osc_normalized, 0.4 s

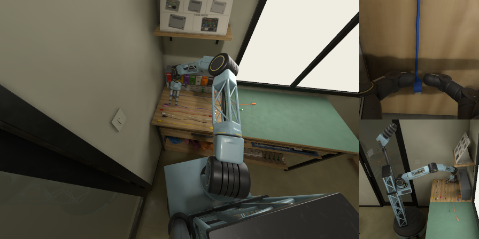R 893 53 782, 1 13 -99, -95 31 3, 13, tips 0 -19 158, 30 125 157, 0 17 160, -30 124 157. Base. Camera 11 188 1625, 56 -12 -82, -21 -98 0

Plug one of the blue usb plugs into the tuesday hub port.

[0.012, 0.009, -0.003, 0.000, 0.000, 0.000, 0.81, 0.000, 0.000, 0.000, 0.000, 0.000, 0.000, 0.000, 0.000, 0.000, 0.000, 0.000, 0.000, 0.000, 0.000, 0.000]
